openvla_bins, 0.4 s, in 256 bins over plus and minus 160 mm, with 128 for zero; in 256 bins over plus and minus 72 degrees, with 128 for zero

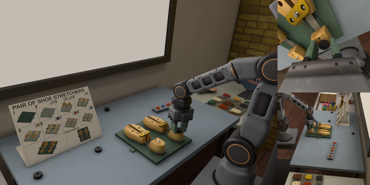R 177 160 980, -5 92 40, 94 -8 32, 37. Base. Camera 600, 5 -92 -40

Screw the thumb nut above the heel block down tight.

128 129 128 132 49 94 101 128 128 128
